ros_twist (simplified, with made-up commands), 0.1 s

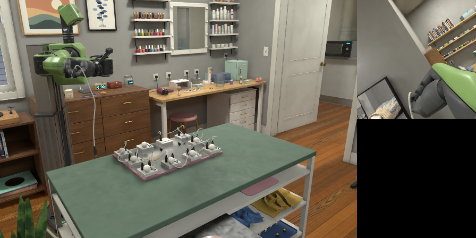R 309 -809 1291, 14 -96 -23, -91 -22 34, 1, tips 15 35 124, 16 57 126, 7 45 66, -10 41 59. Base. Camera 618 -1788 1415, 4 96 -29, 100 -5 -2

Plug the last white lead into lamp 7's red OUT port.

twist: {linear: {x: 0.001, y: -0.003, z: 0.007}, angular: {x: 0.00, y: 0.00, z: 0.00}}
gripper: {position: 0.000}
thumb: {thumb_x: 0.000, thumb_y: 0.000, thumb_z: 0.000}
index: {index_x: 0.000, index_y: 0.000, index_z: 0.000}
middle: {middle_x: 0.000, middle_y: 0.000, middle_z: 0.000}
ring: {ring_x: 0.000, ring_y: 0.000, ring_z: 0.000}
cmd_vel: {linear: {x: 0.000, y: 0.000}, angular: {z: 0.00}}
